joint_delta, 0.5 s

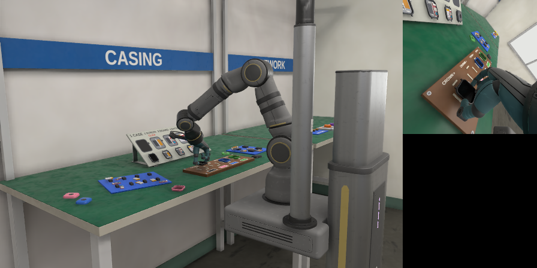R joints -6 15 7 112 -41 68 124, 433 -24 31, 0 0 -100, 2 -100 0, 22, tips 13 15 91, 14 62 91, 5 37 57. Torso joints 417. Base. Camera -432 1001 364, 64 -76 -15, -77 -64 -2

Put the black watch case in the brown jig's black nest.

R508509492499498492502497t500501499i501497499m500500501 B500500500
